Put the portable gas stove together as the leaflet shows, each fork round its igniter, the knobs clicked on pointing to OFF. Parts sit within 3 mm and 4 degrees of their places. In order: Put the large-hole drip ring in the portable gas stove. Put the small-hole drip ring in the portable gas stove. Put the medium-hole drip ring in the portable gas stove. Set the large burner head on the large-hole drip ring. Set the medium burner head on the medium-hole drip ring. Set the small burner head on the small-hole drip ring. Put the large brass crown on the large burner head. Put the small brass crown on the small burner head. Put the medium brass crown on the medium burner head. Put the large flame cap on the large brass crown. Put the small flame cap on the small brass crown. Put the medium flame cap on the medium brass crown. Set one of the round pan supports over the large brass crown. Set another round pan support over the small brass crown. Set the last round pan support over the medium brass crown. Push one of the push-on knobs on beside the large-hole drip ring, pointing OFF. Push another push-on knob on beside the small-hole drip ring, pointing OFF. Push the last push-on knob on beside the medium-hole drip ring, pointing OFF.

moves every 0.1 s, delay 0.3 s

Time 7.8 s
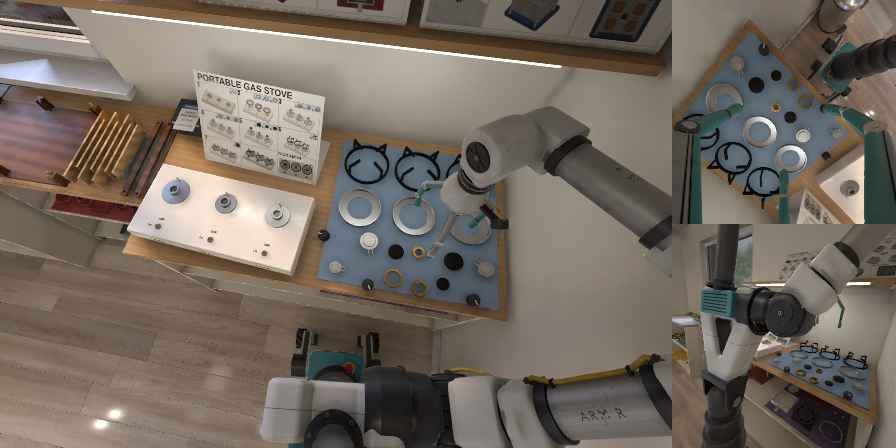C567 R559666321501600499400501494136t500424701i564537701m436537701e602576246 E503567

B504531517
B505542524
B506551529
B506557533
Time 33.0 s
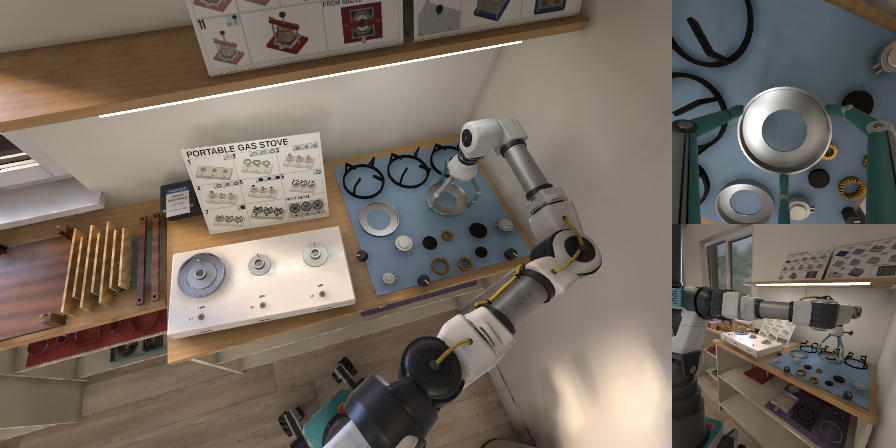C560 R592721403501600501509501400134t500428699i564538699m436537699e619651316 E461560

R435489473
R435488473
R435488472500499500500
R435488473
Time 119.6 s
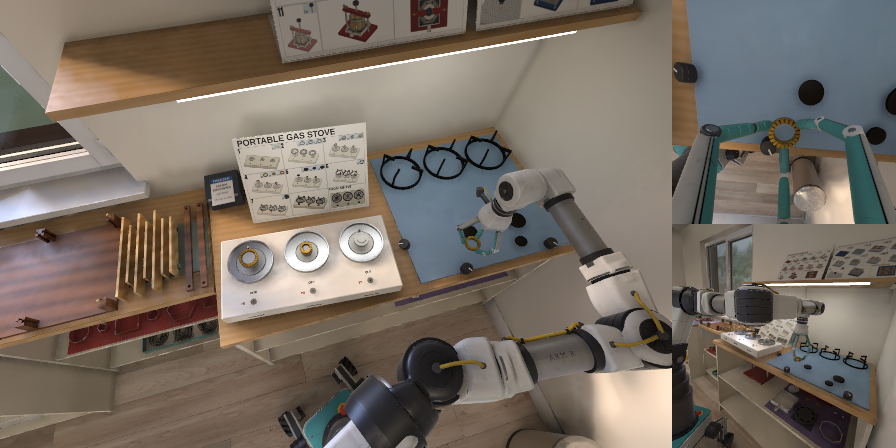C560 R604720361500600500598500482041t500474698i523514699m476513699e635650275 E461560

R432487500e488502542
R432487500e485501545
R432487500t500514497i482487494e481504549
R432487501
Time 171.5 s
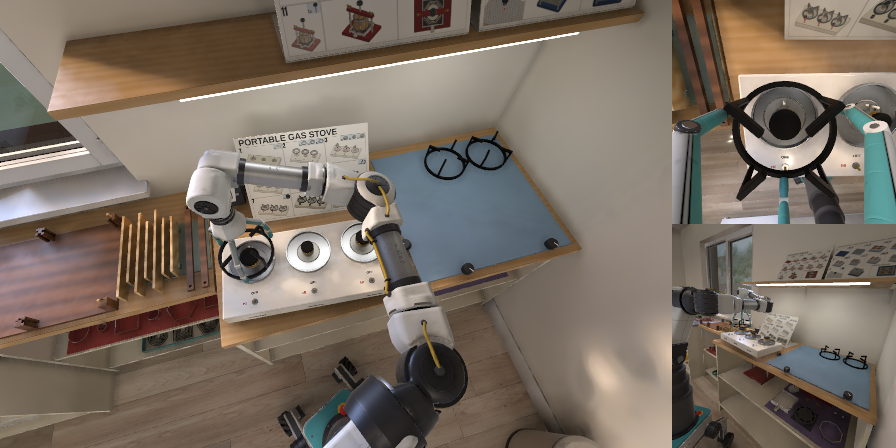C560 R435704347500600500593500464153t500419701i572542701m426543700e521652356 E461560

R501516501
R501525501
R500528500e505512501
R500526499t499517503
R500522498
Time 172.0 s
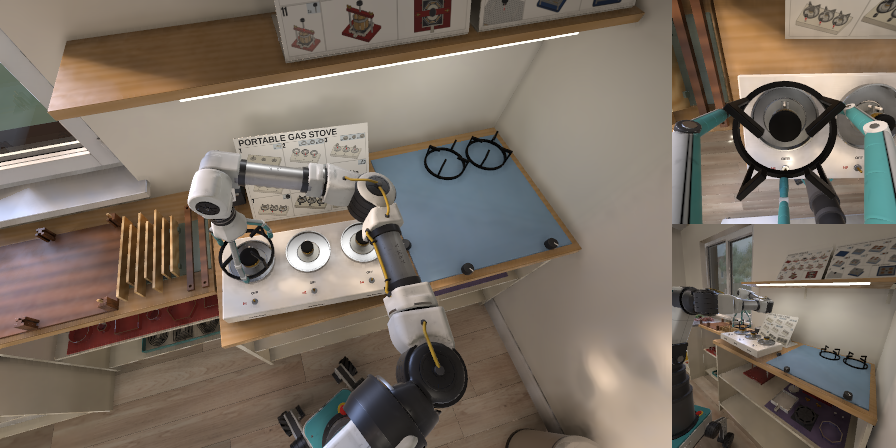C560 R435707348500600500593500464153t500419701i572542701m426543700e521653357 E461560

R500516498
R500512498
R500510498
R500508498
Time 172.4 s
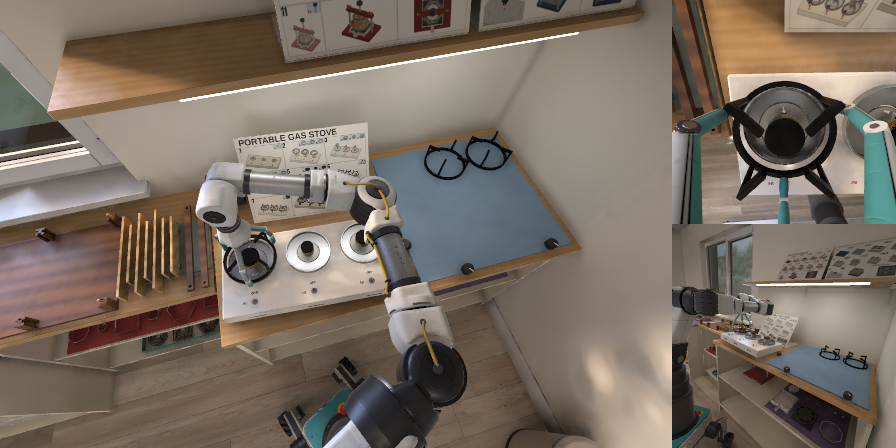C560 R435716348500600500593500464153t500419701i572542701m426543700e522657357 E461560

R500505498t499517503i472488504
Rt499517503
Rt499517503
Rt499517502m532484504
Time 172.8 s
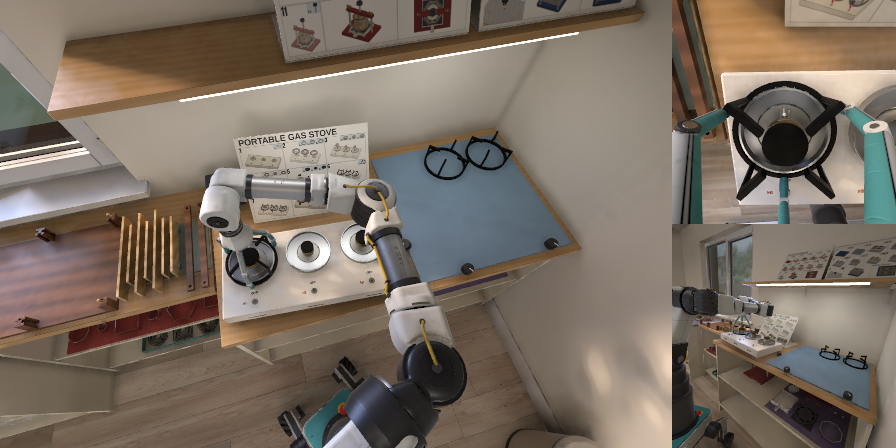C560 R435721348500600500593500464153t500419701i572542701m426543700e523659356 E461560

Rt499517502
Rt499517503
R500499499t499508502i486494503m516492504
Rt500499500i499500500m500499500
Rt500499500i501500500m499500500
Rt500498500i501501500m499500500
Rt500498500i501501500m499501500
Rt500498500i501501500m499501500
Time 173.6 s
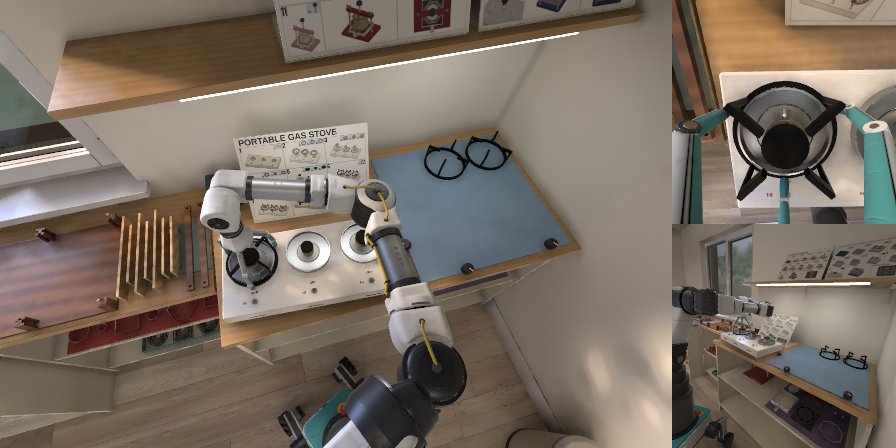C560 R435722348500600500593500464156t500418701i573543701m425544700e523660357 E461560

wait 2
R500494498m500499500
R500484498
R500468498t500499500
R500452499t500497500i501500500m500501500
R503442501t500496499i502501499m499501500
R508439505501499500500i502501499e506462500
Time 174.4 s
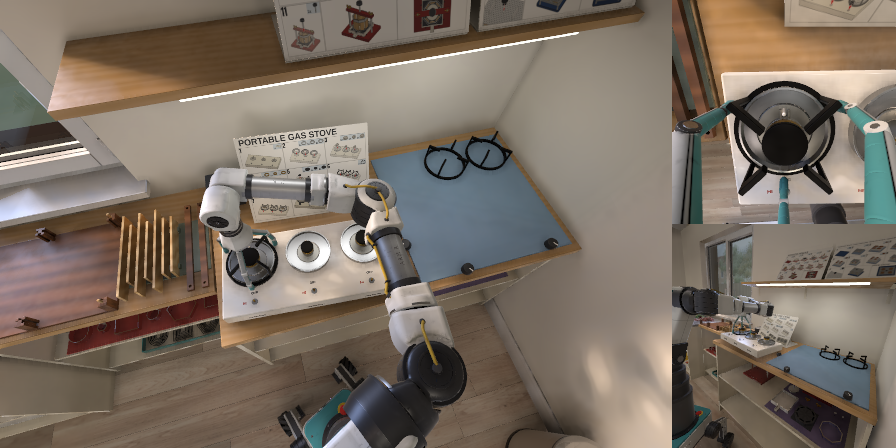C560 R435719348500600500593500464161t500415701i575544700m423544700e523659357 E461560

R520452513500498500500t500498499i502501499e519467502
R535473524500498500500e534479504
R547492533500498500500e547498506
R553503539500498500500e552505505
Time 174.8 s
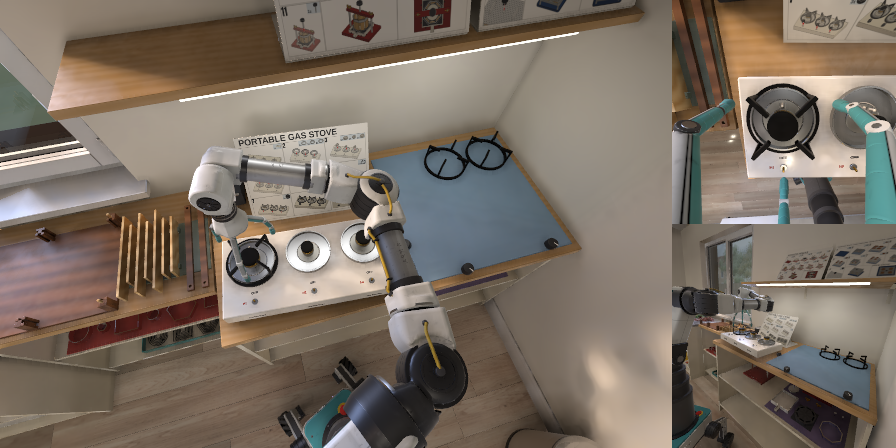C560 R437701349500600500594500465166t500411700i577545700m422545700e523650357 E461560

R554507539500498499500
R554508539500498499500
R553509538500498499500
R553511538500498500500
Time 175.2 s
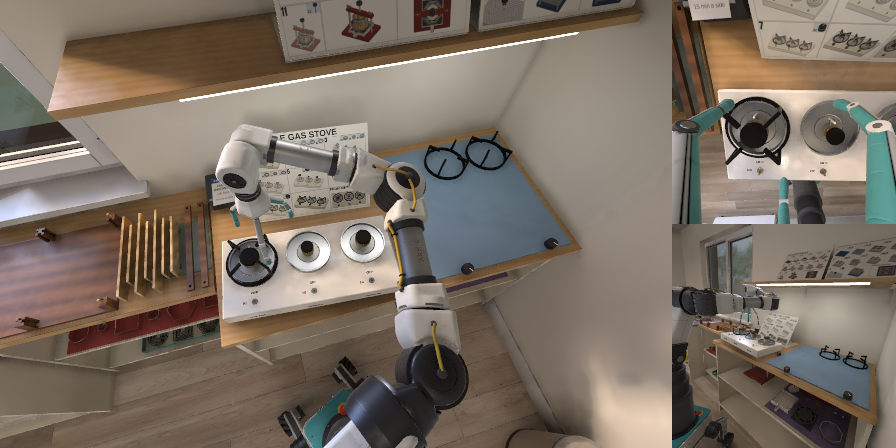C560 R452698361499600500595501467167t500410700i578545699m422545700e537646358 E461560

R548512535500498500500
R541512529
R529509520
R516505511501499499500
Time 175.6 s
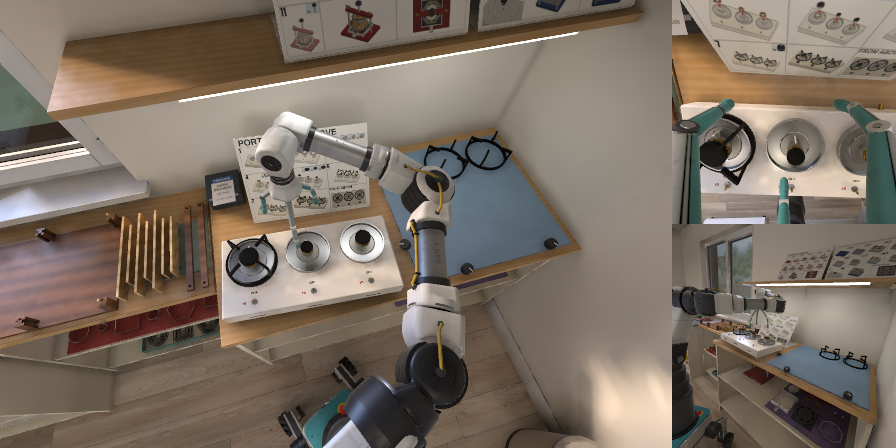C560 R470702374500600500595500470167t500410700i578545699m422545700e553648358 E461560

hold
hold
hold
hold
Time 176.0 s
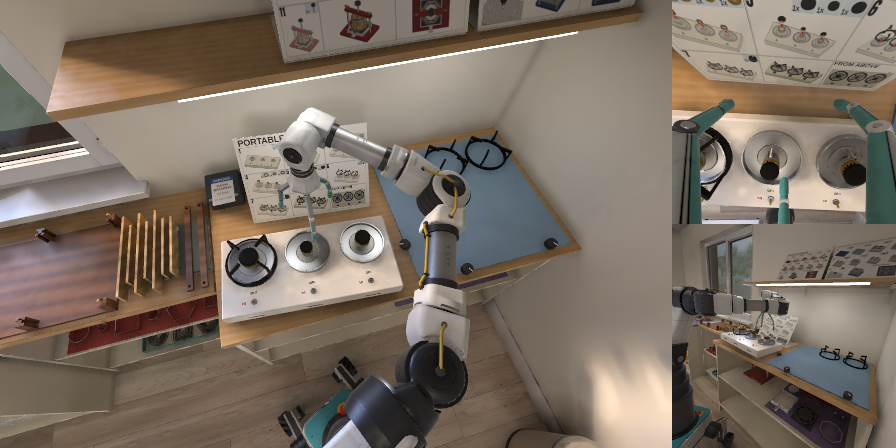C560 R479705381500600500596500471167t500410700i578545699m422545700e562650356 E461560

B498496500
B495488500
B491478500
B487469500
B483461500
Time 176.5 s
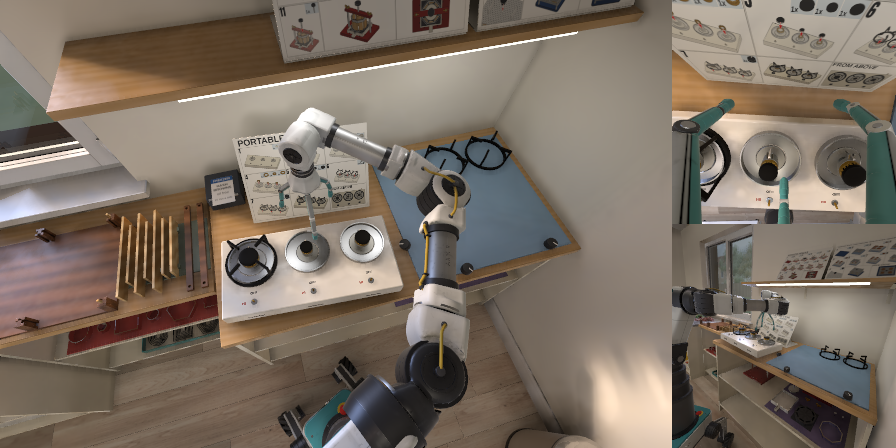C560 R480705381500600500596500471167t500410700i578545699m422545700e563650356 E461560

B480455500
B478449500
R501499499 B476445499
B474441499
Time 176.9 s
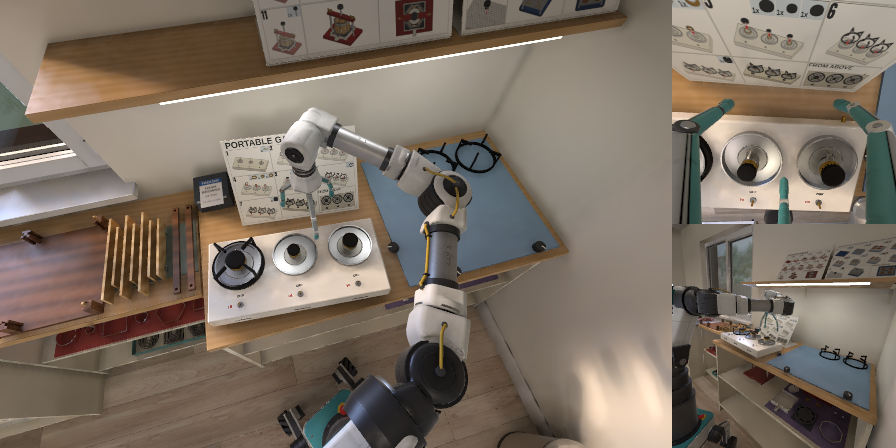C560 R481705383501600500596500471167t500410700i578545699m422545700e566651357 E461560

B472439500
B472437500
B473437499
B473439499
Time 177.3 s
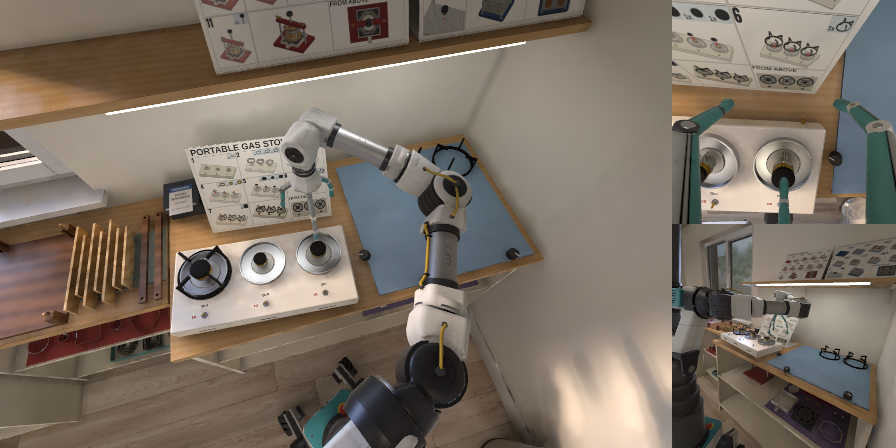C560 R481705382500600500596500471167t500410700i578545699m422545700e565651356 E461560

B474442500
B476446500
B479451499
B481457499
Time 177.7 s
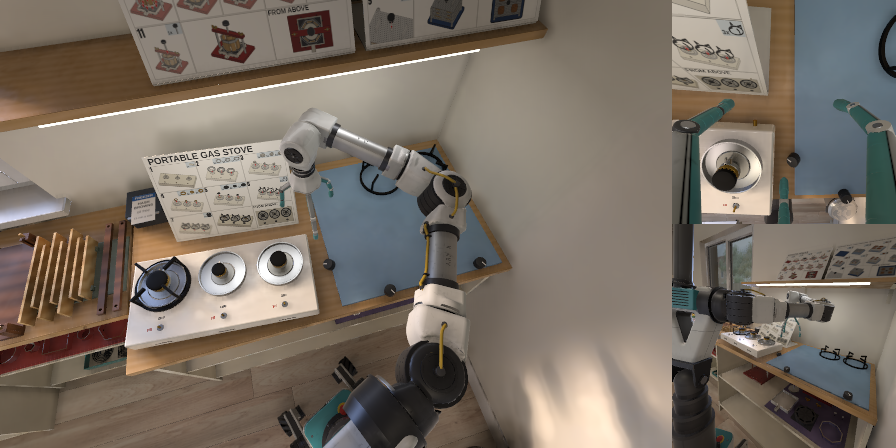C560 R480705381500600500596500471167t500410700i578545699m422545700e563651356 E461560

B485464500
B488472500
B492481500
B495490500
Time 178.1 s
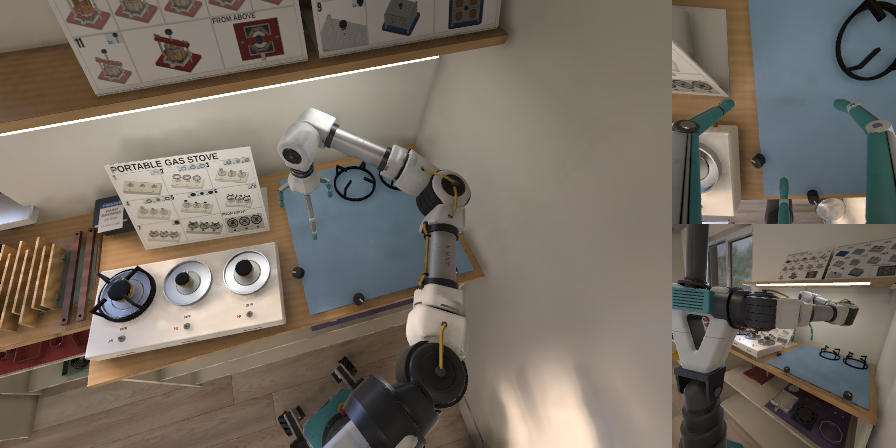C560 R478705381500600500596500471167t500410700i578545699m422545700e561650355 E461560

hold
hold
hold
hold
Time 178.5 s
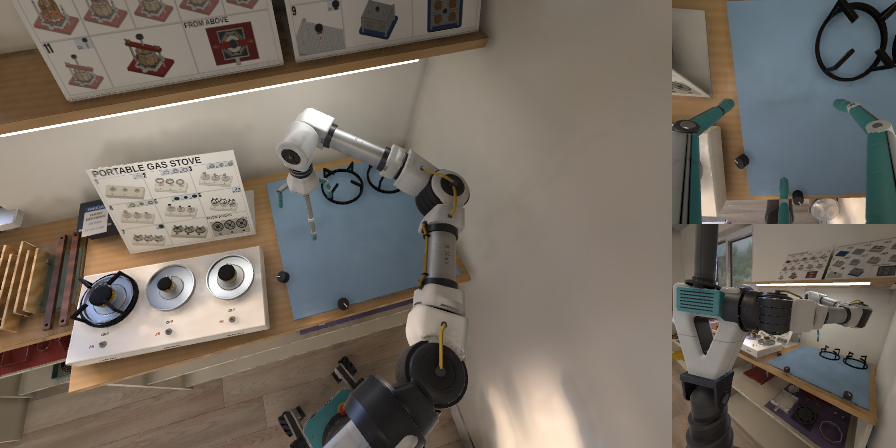C560 R477705380500600500596500471167t500410700i578545699m422545700e560650354 E461560

hold
R513501510
R525503520
R538504531499500501500
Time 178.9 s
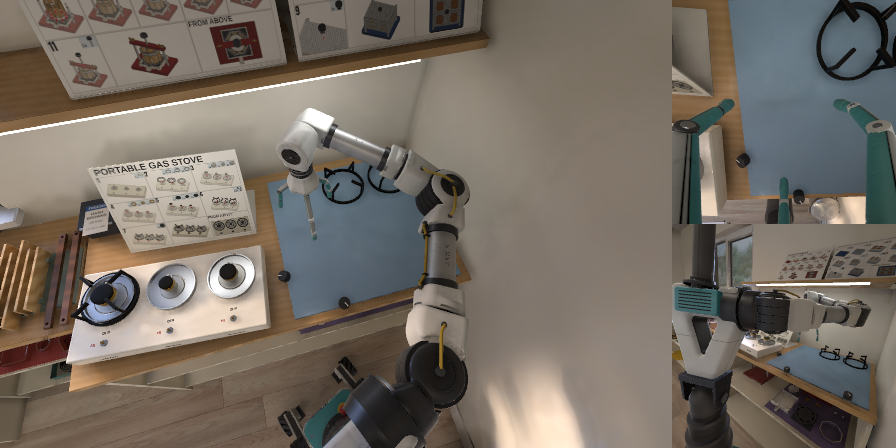C560 R479705381500600501596500471167t500410700i578545699m422545700e562650356 E461560

R545506537
R549506540
R551506541
R551506541
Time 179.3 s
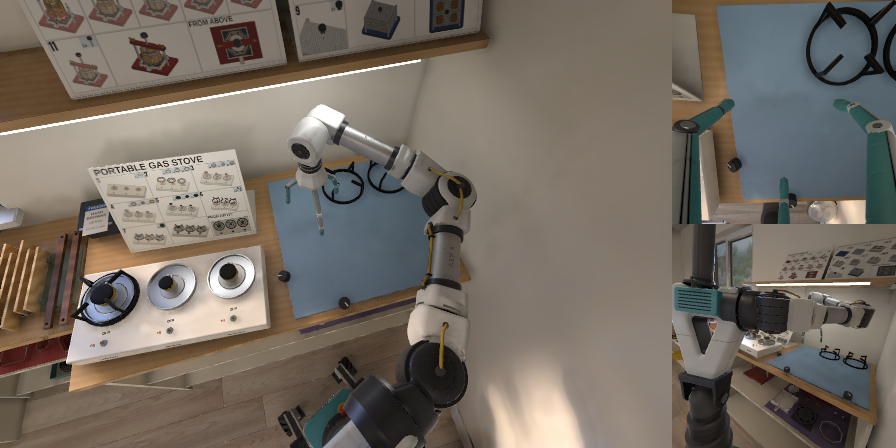C560 R486706387500600500596500471167t500410700i578545699m422545700e567651355 E461560

R550506542
R550507542
R550506542
R551506541
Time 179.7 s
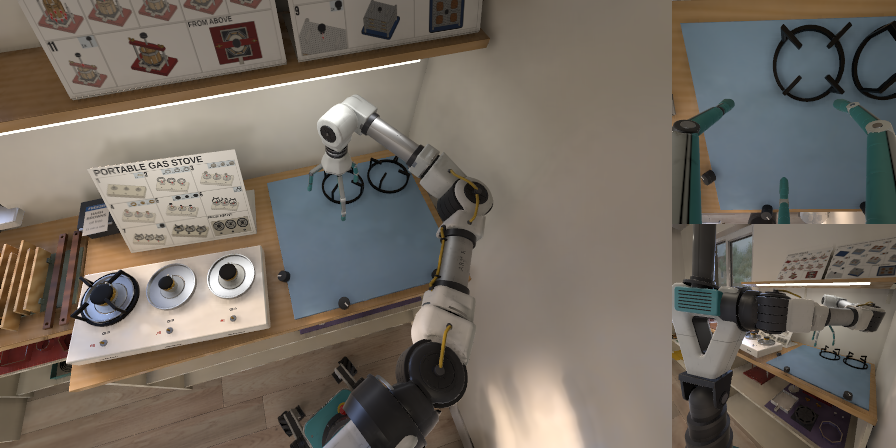C560 R503709401499600499596500471167t500410700i578545699m422545700e576652352 E461560

R551506541
R551507541
R550507541
R550507541
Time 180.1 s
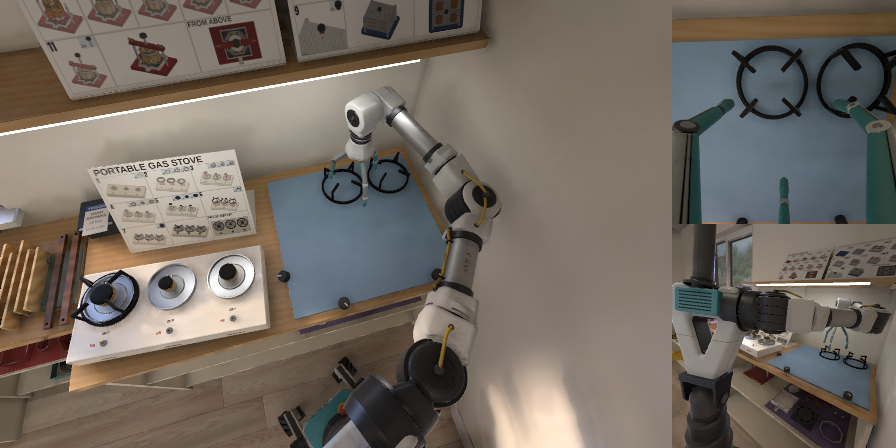C560 R520711415499600499596501471167t500410700i578545699m422545700e579653350 E461560

R549507540
R542506534
R534505526
R520502515
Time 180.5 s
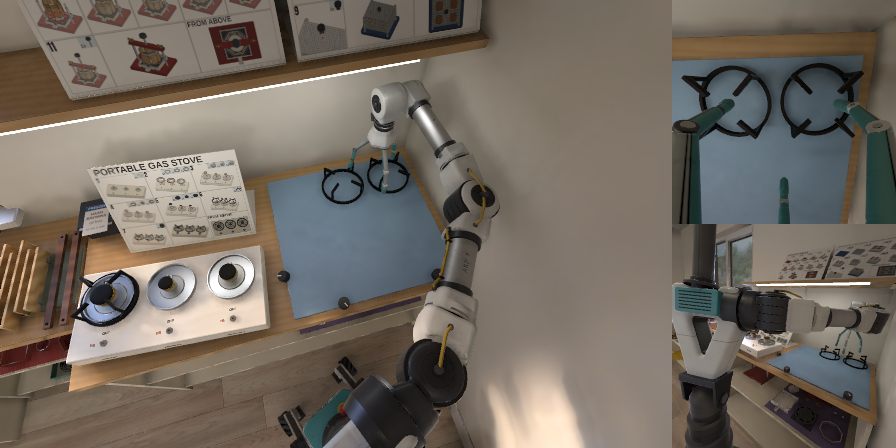C560 R537714430499600498596501471167t500410700i578545699m422545700e578653351 E461560

R510500506
hold
hold
hold
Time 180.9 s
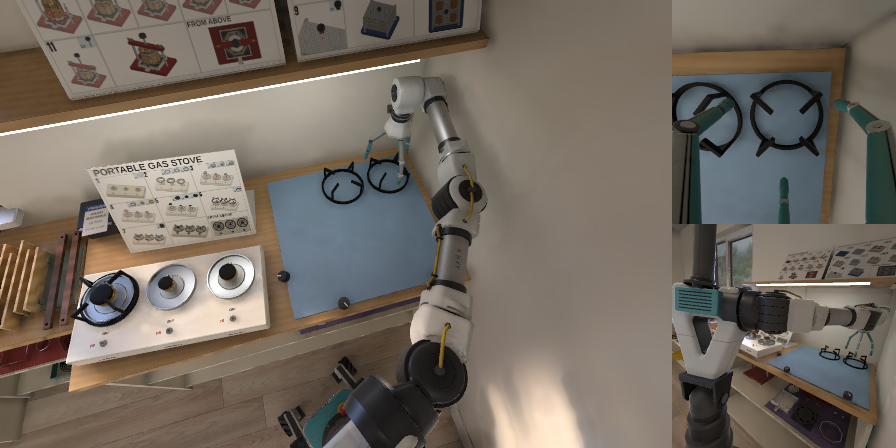C560 R550717440499600499596501471167t500410700i578545699m422545700e571652353 E461560

hold
R498510497501500499500
R497523496
R497537496
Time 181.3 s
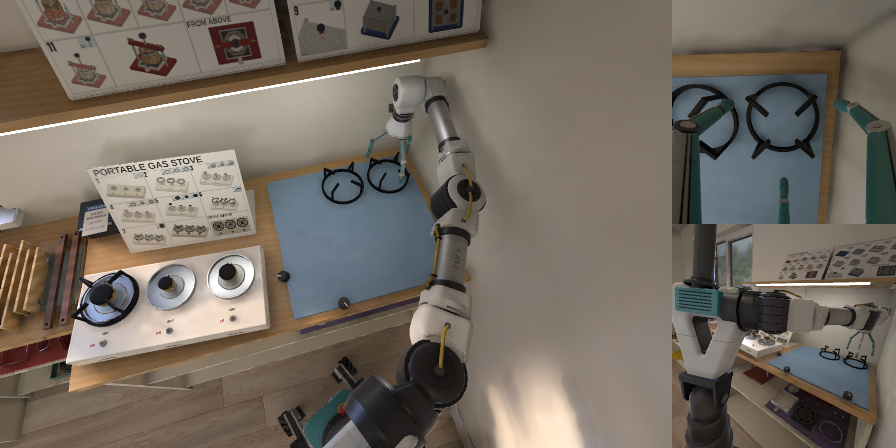C560 R551717441499600499596500471167t500410700i578545699m422545700e571652353 E461560

R498543497501500500500
R499539498
R499530498
R500517498
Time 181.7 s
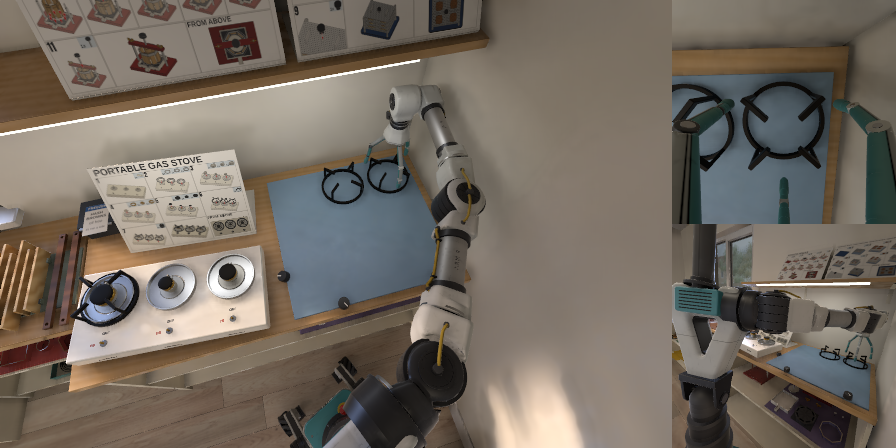C560 R550726441501600500596499471167t500410700i578545699m422545700e572655353 E461560

hold
R500500497
Rt500503500i497498500m502499500
Rt500509500i493495500m507496500
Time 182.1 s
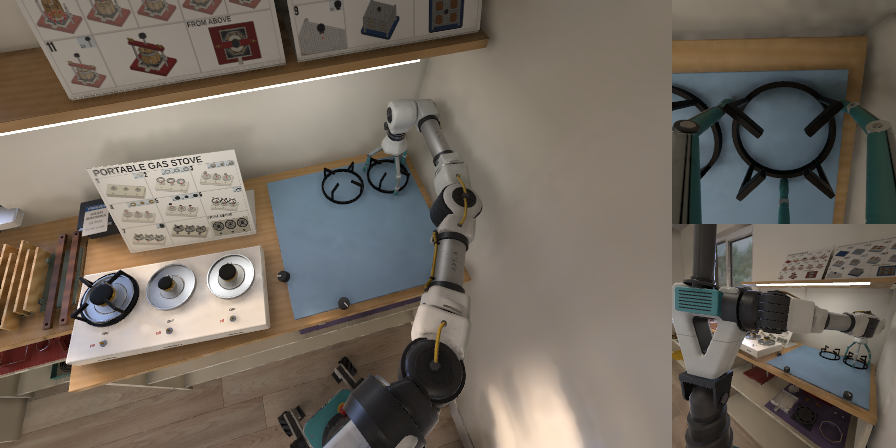C560 R550736441500600500596500471167t500410700i578545699m422545700e572660352 E461560

Rt500510500i496497500m509495500
Rt500505500i496498500m505497500
Rt500504501i493496502m506496502
Rt500513503i481489504m518490505
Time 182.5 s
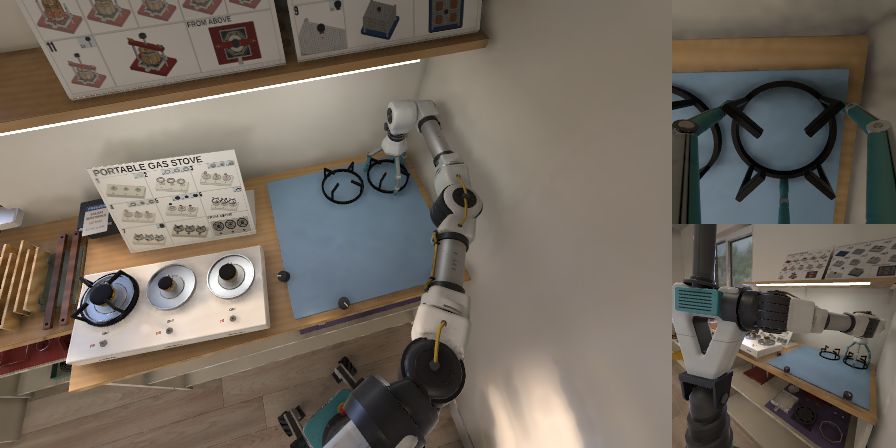C560 R550736441500600500596500471157t500416699i573542699m425543699e572660352 E461560

Rt500522503i471483504m530483505
Rt500524503i469482503m533482504
Ri469483503
hold
Ri468483503
hold
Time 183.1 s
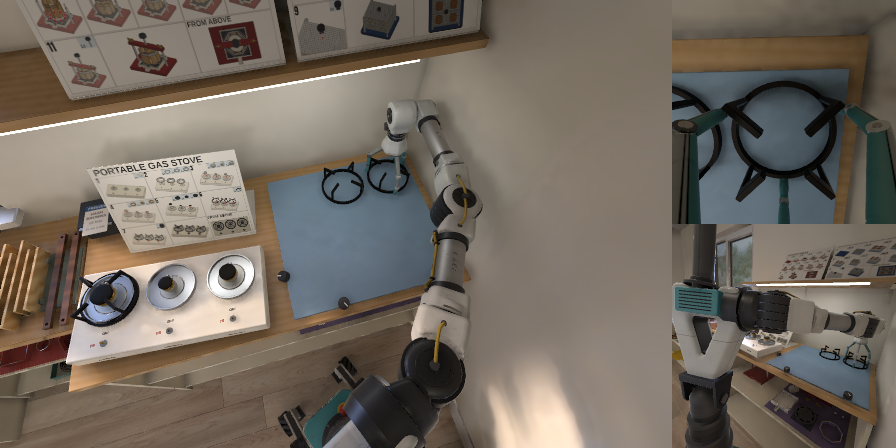C560 R550736441500600500596500471153t500419700i572541700m426543699e572660352 E461560

hold
R500487498
R500474497
R499455497
R496442494
R484445484500501500500e503479498
R470457472e510485496
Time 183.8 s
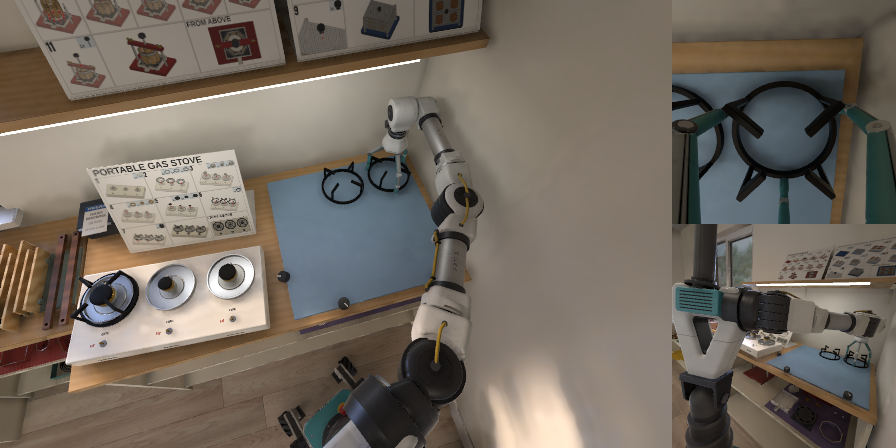C560 R550732440500600500596500471153t500419700i572541700m426543699e572659352 E461560

R459473461
R452484456
R450490454500501500500
R449492453
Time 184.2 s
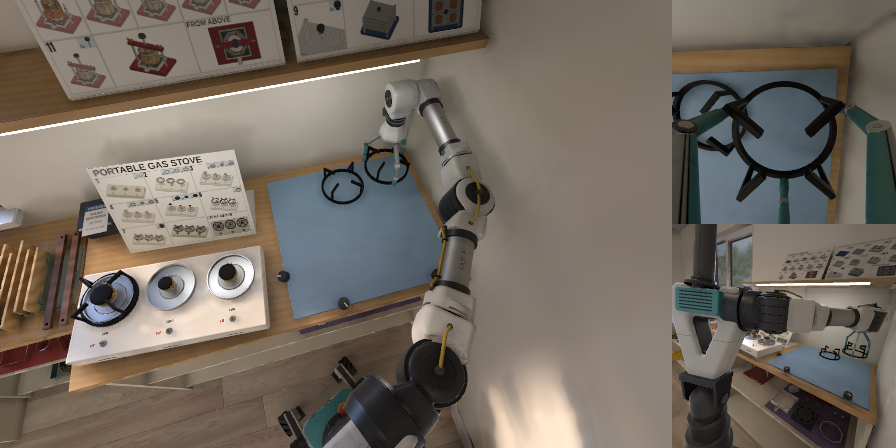C560 R544716435500600501596500471153t500419700i572541700m426543699e575652351 E461560

R449492453i468484503m532483504
R449493453
R449493453
R449493454499501501500
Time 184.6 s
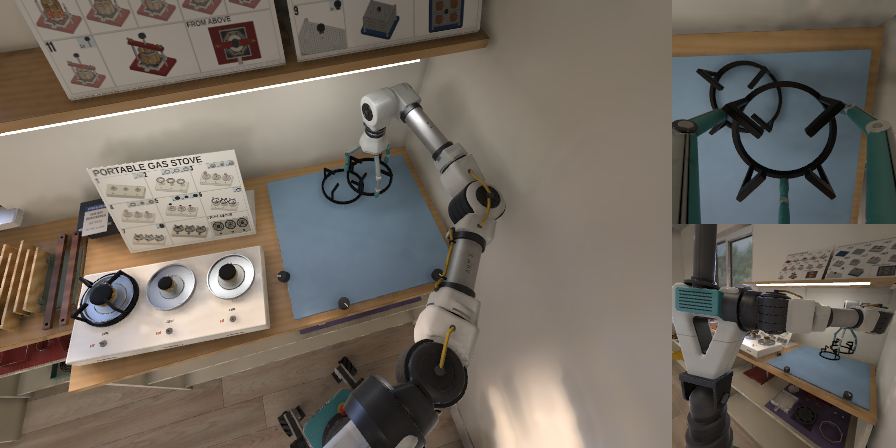C560 R527713421501600502595500470153t500419700i572541700m426543699e581652349 E461560

R449492454
R449492454e482498507
R449493453e479498508
R449493453499501500500e475498509
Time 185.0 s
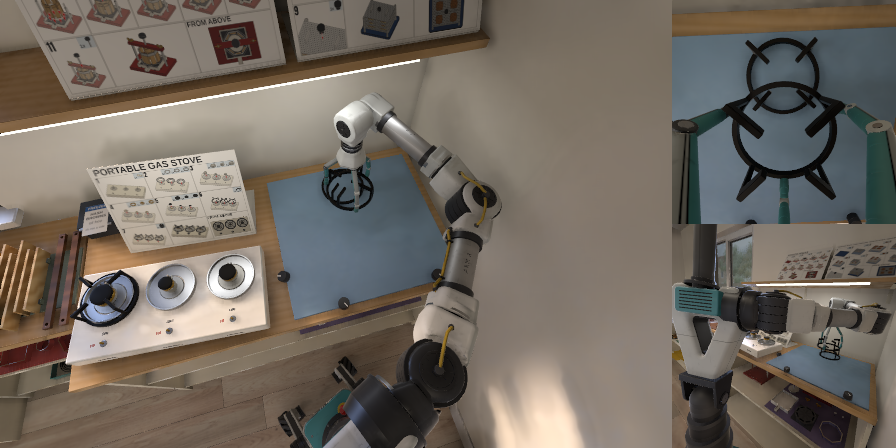C560 R509712406500600502595500469153t500419700i571542700m426543699e579653350 E461560

R449493454e473499509
R449493454
R450492454
R450492454i467485503m533483504
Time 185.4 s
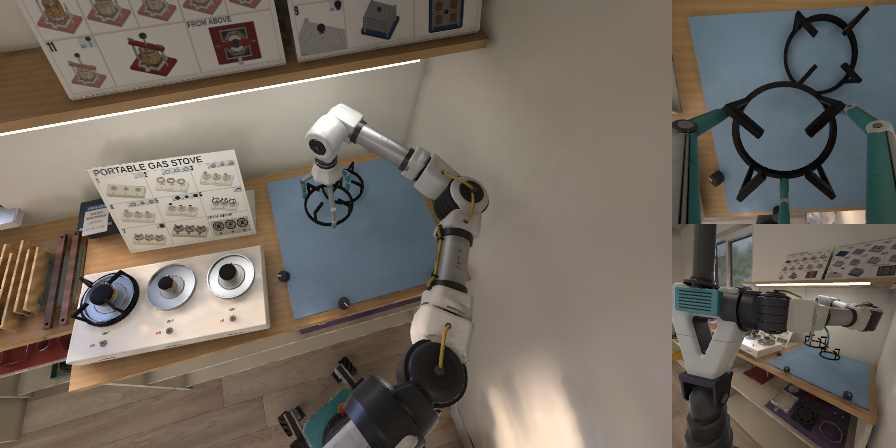C560 R492710391500600501595500468153t500419700i571542700m426543699e573652352 E461560

R449493454
R449493454500501500500
R448493455
R447493457
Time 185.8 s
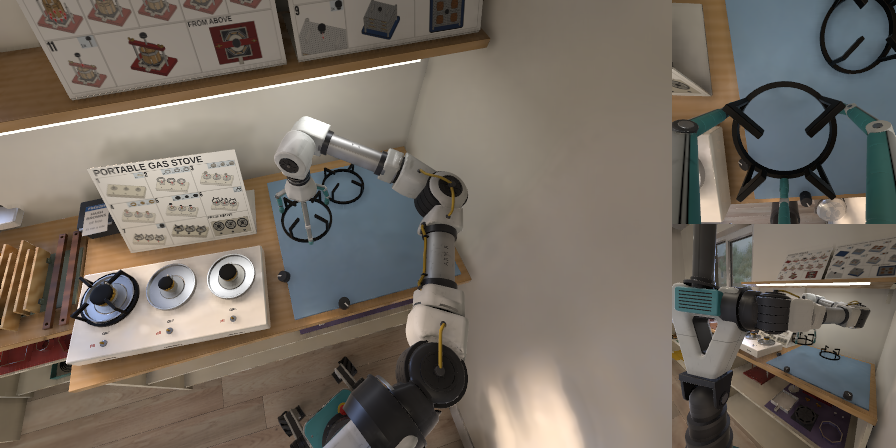C560 R475708376501600501595500468153t500419700i571542700m426543699e561652356 E461560

R444493462i469483503m533483504e448496501
R441494466e445495498
R439495470500501501500e443495495
R438496471
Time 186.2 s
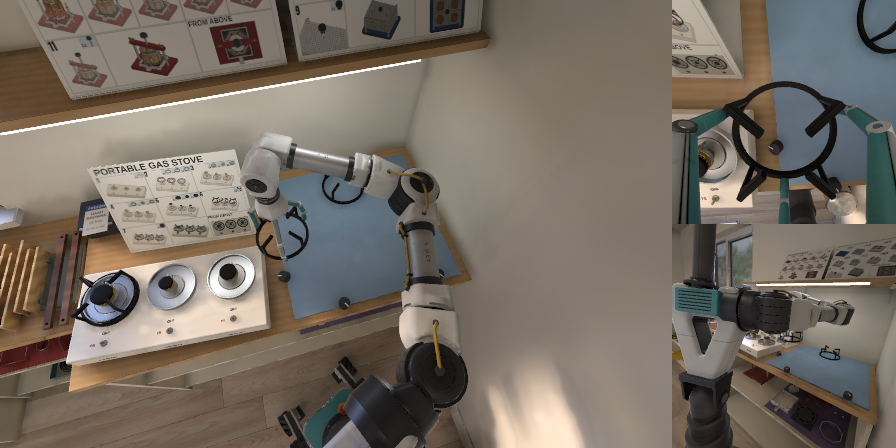C560 R457707361501600501594500467153t500419700i571543700m426543699e546651358 E461560

R438496472500501501500
R438497472
R438497472
R438497472
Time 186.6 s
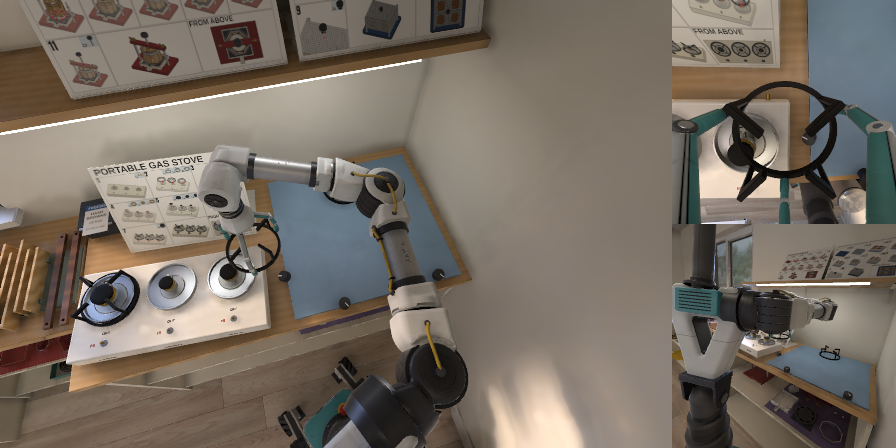C560 R436706352501600501594500466153t500419700i571543700m426544700e526649357 E461560

R438497472
R438497472501501501500
R438497473
R439497473
